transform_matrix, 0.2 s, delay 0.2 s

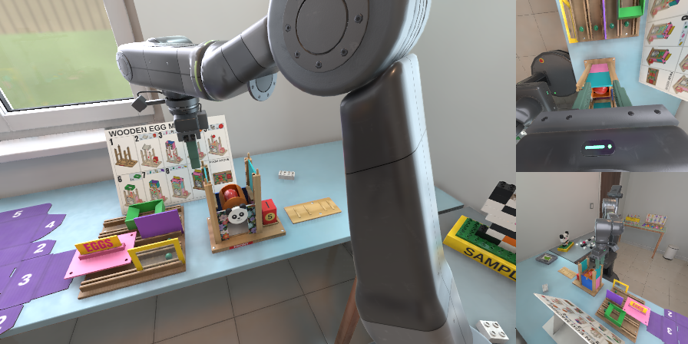R 550 255 1024, 0 0 -100, 100 -1 0, 40. Base. Camera 21 242 1303, 81 -22 -54, -29 -96 -3
matrix: 0.009 1.000 -0.001 0.550 1.000 -0.009 -0.001 0.255 -0.001 -0.001 -1.000 1.024; gripper: 0.040
base: 0.000 0.000 0.000

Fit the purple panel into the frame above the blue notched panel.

matrix: 0.008 1.000 -0.001 0.561 1.000 -0.008 0.000 0.330 0.000 -0.001 -1.000 0.958; gripper: 0.023
